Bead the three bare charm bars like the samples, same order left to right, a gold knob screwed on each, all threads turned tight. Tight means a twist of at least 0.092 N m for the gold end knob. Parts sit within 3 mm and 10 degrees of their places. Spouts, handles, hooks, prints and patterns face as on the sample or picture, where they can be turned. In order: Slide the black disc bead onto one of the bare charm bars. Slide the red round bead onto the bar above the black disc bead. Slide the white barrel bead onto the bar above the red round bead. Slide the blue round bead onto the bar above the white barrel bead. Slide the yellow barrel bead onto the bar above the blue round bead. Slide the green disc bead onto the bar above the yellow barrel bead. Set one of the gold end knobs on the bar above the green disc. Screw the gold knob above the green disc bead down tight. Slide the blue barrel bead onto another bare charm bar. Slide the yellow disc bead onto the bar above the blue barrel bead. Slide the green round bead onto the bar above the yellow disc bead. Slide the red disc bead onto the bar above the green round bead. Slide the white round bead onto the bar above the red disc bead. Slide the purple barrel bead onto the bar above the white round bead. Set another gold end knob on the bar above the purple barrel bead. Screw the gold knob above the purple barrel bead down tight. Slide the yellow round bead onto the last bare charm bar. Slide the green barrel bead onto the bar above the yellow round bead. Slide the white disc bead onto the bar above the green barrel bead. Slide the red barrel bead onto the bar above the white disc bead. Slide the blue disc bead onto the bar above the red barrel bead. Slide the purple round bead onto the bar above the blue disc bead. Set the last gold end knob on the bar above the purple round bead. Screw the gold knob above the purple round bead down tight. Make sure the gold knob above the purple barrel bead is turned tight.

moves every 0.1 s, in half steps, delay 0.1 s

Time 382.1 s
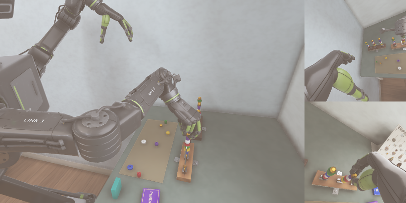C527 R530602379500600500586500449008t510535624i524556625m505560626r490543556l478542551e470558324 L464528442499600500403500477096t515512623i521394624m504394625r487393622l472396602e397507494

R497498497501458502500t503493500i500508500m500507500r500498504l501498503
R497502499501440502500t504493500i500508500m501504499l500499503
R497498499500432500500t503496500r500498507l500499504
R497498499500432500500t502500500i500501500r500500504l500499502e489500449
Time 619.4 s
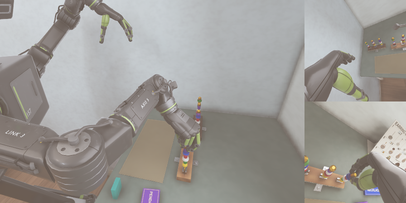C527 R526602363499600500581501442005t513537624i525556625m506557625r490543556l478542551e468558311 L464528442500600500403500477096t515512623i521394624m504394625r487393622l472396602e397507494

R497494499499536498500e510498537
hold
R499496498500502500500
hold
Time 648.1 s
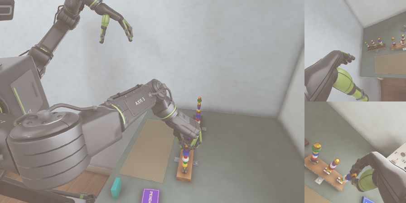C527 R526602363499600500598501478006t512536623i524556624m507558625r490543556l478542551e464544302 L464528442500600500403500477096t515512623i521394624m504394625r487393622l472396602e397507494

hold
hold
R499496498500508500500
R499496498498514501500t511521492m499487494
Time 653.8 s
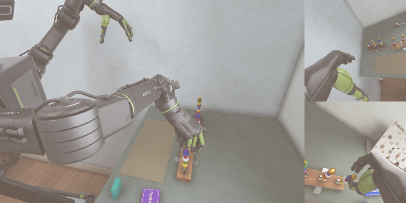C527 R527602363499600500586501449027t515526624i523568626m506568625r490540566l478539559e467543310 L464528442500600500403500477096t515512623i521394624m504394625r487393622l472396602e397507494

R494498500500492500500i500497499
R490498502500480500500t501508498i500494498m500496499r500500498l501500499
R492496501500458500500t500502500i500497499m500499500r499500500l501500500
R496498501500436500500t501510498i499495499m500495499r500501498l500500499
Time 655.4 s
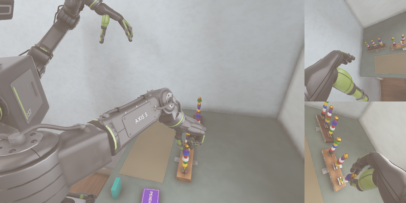C527 R526602363499600500592501540012t515534625i524560625m506561625r490540566l478539560e459546292 L464528441500600500403500477096t515512623i521394624m504394625r487393622l472396602e397507494

R498498501499500498500i500495500m500495500
R498498501t500500499i500494500m500499500
Rt500504499i499499500m500498499
Rt501514496i499496498m500495497r500500499l500500499
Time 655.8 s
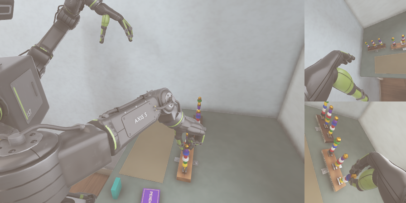C527 R526602363500600500592501540009t515534625i524556626m506558626r490540566l478539560e459546292 L464528442500600500403500477096t515512623i521394624m504394625r487393622l472396602e397507494

Rt502521493i498493497m499491496r500500497l501500497
Ri498492497
Ri498492497m499491496r500500497l501501497
Rr500500497l501500498
R500496500502504499500r500500497l500500498
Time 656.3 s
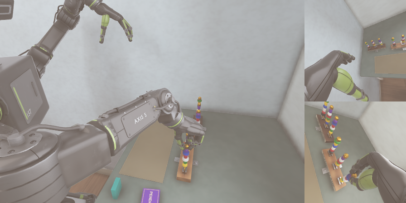C527 R526602363499600500592501540006t515536624i524556625m505557625r490540562l479540556e459546291 L464528442500600500403500477096t515512623i521394624m504394625r487393622l472396602e397507494

R500496500502524499500t502518494r500500497l500500498
R498496501500544500500t503519493m500491496r500500497l500500498
R498496501500554500500t503521492i498491496m500490495l500501498e512484527
R500496500500552500500t504518494i498493497m500491496r500501498l500501498
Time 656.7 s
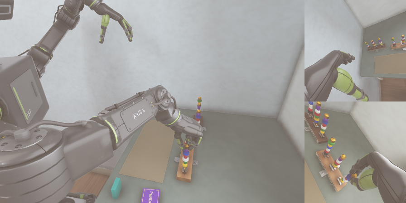C527 R526602363499600501599501513006t512536624i524555625m506558626r490540559l479540553e461545295 L464528442500600500403500477096t515512623i521394624m504394625r487393622l472396602e397507494

R499496498497532499500t506519493i498493497m500489495
R499496498499512498500t507522492i498493497m500487494r499501498l500501499
Rt507524490i498492496m499486493r499501499l500501499
Rt504525490i498492497m498485493
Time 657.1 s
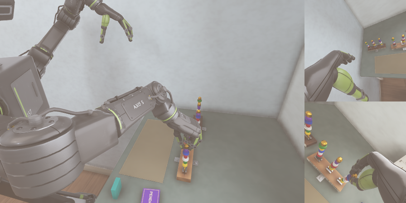C527 R526602364500600500600500499005t516536624i523553624m507559626r490541557l478541552e462544297 L464528442500600500403500477096t515512623i521394624m504394625r487393622l472396602e397507494

Rr500502499
R499496496498502501500t502524490
R499496496498516501500
R500496496500528500500
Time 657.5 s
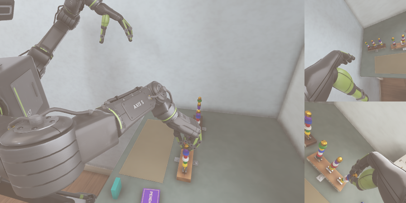C527 R526602364500600500600500494003t516537624i523554625m504558625r490543556l478542551e463544299 L464528442500600500403500477096t515512623i521394624m504394625r487393622l472396602e397507494

R500496496500522500500
hold
hold
R500496494500514500500
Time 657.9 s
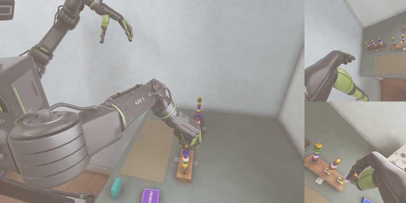C527 R526602364500600500599500485003t515537624i523553625m504558626r490543556l478542551e463544301 L464528442500600500403500477096t515512623i521394624m504394625r487393622l472396602e397507494

R500496494500526500500
R500496494500520500500
hold
hold
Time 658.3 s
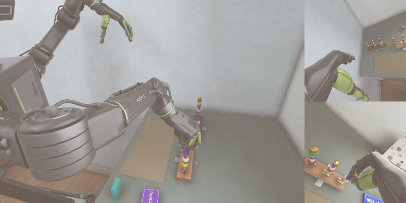C527 R526602364500600500596500473003t513537624i523552624m504558626r490543556l478542551e464544303 L464528442500600500403500477096t515512623i521394624m504394625r487393622l472396602e397507494

R497496493500508500500
R497496493500514500500t504523491m501485492
R499496492500512500500
hold
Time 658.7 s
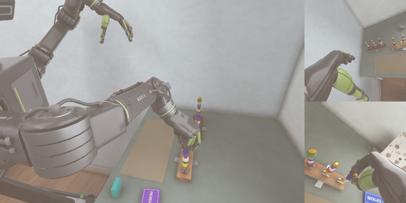C527 R526602364500600500594500466003t513538624i523552624m504559626r490543556l478542551e465544305 L464528442500600500403500477096t515512623i521394624m504394625r487393622l472396602e397507494

hold
hold
R499498496500500500500
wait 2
R499498496t506522491m501483491
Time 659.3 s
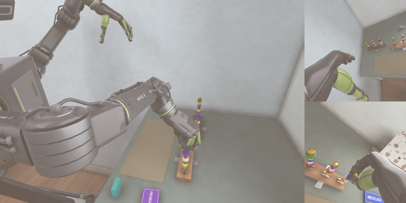C527 R526602364501600500594499466003t512538624i523552624m504559626r490543556l478542551e465544305 L464528442500600500403500477096t515512623i521394624m504394625r487393622l472396602e397507494

R497498499500500500500
hold
hold
hold
R498496494501496502500t504516494i499496498m501488494
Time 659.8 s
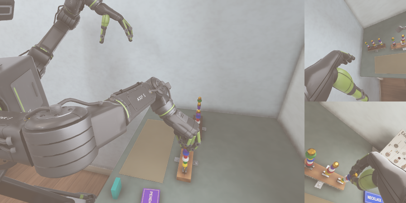C527 R526602364501600500594499466003t513538624i523552624m504559626r490543556l478542551e465544305 L464528442500600500403500477096t515512623i521394624m504394625r487393622l472396602e397507494

R498496490501492502500t501505499i500499500m501496499
R498496490501486502500t500499500i500501500m500501500
R499496492501478502500t500497500i500503500m499503500
R498498494500454500500t500495500i500506500m499505500
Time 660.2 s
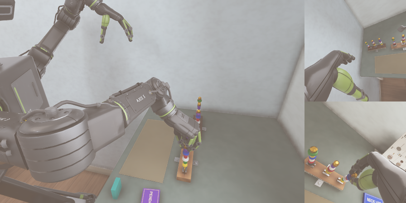C527 R526602364499600500597501477008t513535624i524555625m504561626r490543556l478542551e464544302 L464528442500600500403500477096t515512623i521394624m504394625r487393622l472396602e397507494

R498498494500428500500t501491499i499511500m500508499r500499502l500500503
R498498494500416500500t501493500i499511500m502505499r500498506l500499504e474506448
R497498497500420500500t502497500m502501499r500499504l501498506
R498496501502450499500i500501500r500497504
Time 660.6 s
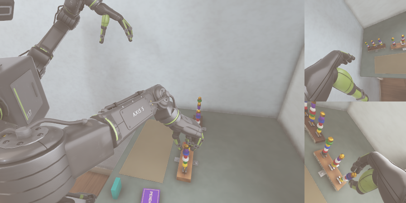C527 R525602363499600499595501532024t514528624i524567625m506567625r490541561l478540555e459546292 L464528441500600500403500477096t515512623i521394624m504394625r487393622l472396602e397507494

R499496503502482499500r500498504l500500502
Rm500499500l500500502
hold
Rr500501501l501499502
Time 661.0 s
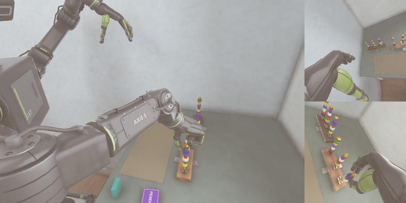C527 R526602363499600500592500540022t515528624i524565625m506565625r490540565l479539559e459546291 L464528441500600500403500477096t515512623i521394624m504394625r487393622l472396602e397507494

Rr500501501
Rr500501501
R496500501
Rr500500501
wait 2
R500494500t500505500i500497500m500496500
hold
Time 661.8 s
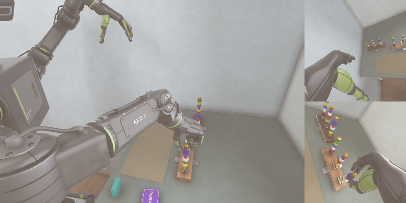C527 R525602363499600500592500540022t515529624i524565625m506565625r490540566l479539560e459547291 L464528442500600500403500477096t515512623i521394624m504394625r487393622l472396602e397507494

R500494500i500497500m500496500
Rt500504500i500497500m500496500
Rt500504500i500497500m500496500
Rt500504500i500497500m500496500
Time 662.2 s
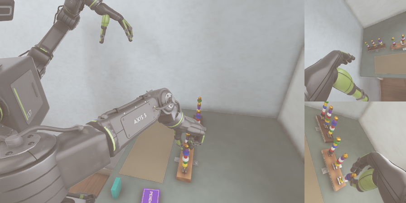C527 R526602363499600500592500540012t515534624i524561625m506560625r490540566l479539560e459546291 L464528442500600500403500477096t515512623i521394624m504394625r487393622l472396602e397507494

Rt500499500i500497501m501500500
Ri500496501m500501500
Rt501510497i499498499m500496498r500500499l500500499
Rt502519494i498494497m499491496r500500497l500500497
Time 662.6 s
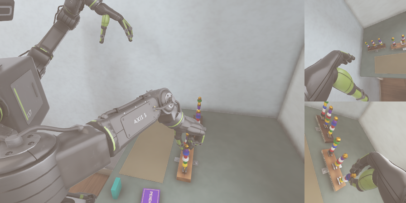C527 R526602363499600500592500540010t515534624i524558626m506559625r490540566l479539560e459546291 L464528442500600500403500477096t515512623i521394624m504394625r487393622l472396602e397507494

Rt501515495i499496497m500493497
R498496501500504500500t501515495i499494497m500493497r500500497l501500497
R498496501500522500500t501516494i499493497m500492496r500500497l501501497
R498496501499544498500m499492497r500500497
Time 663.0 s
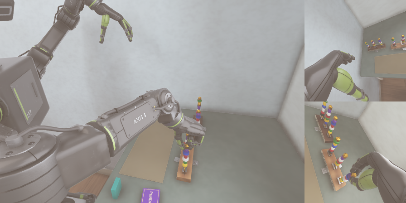C527 R526602363499600500594501533007t515537624i524559625m507558625r490540562l479539556e459546292 L464528441500600500403500477096t515512623i521394624m504394625r487393622l472396602e397507494

R498496501499554498500t502516494r500500497l500500498
R500494500500552500500i499494498m499491496r500500497l500500498
R500496500500532500500t505518493i498493498m500490495l500500498
R500496500t506519493m500490495r500501498l500501498
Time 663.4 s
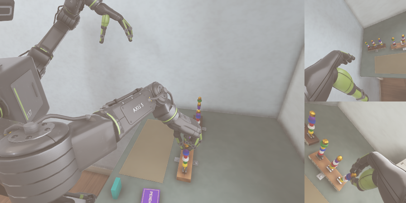C527 R526602363500600500600500500006t512537624i524558625m506557625r491540558l479540553e462545297 L464528442500600500403500477096t515512623i521394624m504394625r487393622l472396602e397507494

R500496500500502500500t507522492i498491497
Rt507523491i498490496m499491496l500501499
R499494503500502500500i498489496r499501499l500501499
R499496503500516500500e506488515
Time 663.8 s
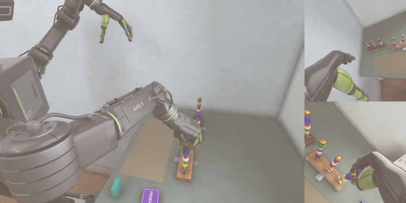C527 R525602363499600500600501498004t513538624i524559625m505555624r490541557l478541551e462545297 L464528441500600500403500477096t515512623i521394624m504394625r487393622l472396602e397507494

R500496504500528500500
R500494504499520498500m501494497r500502499
hold
R499496503500500500500t509523491
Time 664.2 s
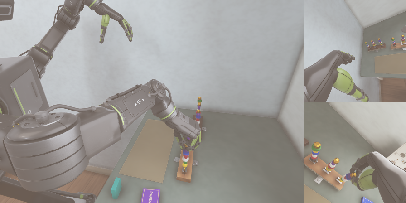C527 R525602363500600500599500484004t512538624i525558625m506555624r490543556l478542551e463544300 L464528441500600500403500477096t515512623i521394624m504394625r487393622l472396602e397507494

hold
R500496504500502500500
R500496504500516500500
R500496506502528499500t510523490
R500496506500520500500
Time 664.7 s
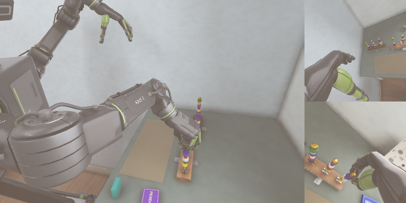C527 R525602363500600500596500473004t512538624i525558625m507556624r490543556l478542551e464544303 L464528441500600500403500477096t515512623i521394624m504394625r487393622l472396602e397507494

hold
hold
R500496504502508499500t511523490m499491495
R500496504502514499500
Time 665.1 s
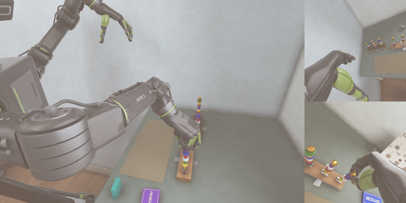C527 R525602363499600500595500468005t512538624i525558625m506556624r490543556l478542551e465544304 L464528441500600500403500477096t515512623i521394624m504394625r487393622l472396602e397507494

R500496504500510500500
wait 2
R498498501500500500500
Rt511523490i497489495m499491496
hold
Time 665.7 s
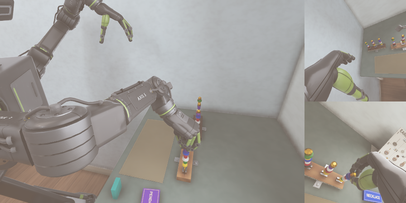C527 R525602363500600499593500463004t514538624i525558625m506556624r490543556l478542551e465544305 L464528441500600500403500477096t515512623i521394624m504394625r487393622l472396602e397507494

hold
R499496503502496499500t508520492i497490497m500495498
R501494504502490499500t503508498i498496499m501499500
R501494504500484500500t498499500i500501500m500502500
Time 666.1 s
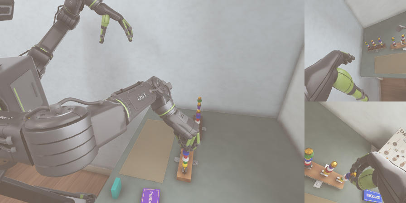C527 R525602363500600500594500465003t517538624i525559625m505554624r490543556l478542551e465544305 L464528442500600500403500477096t515512623i521394624m504394625r487393622l472396602e397507494

R501494504500476500500t498497500i500502500m500504500
R500496504501458502500t499496500i501504500m500506500
R497498503501440502500t499493500i500507500m501508501r500499504l500500502
R496498501502432499500t500493500i499503500m501508501l500499503
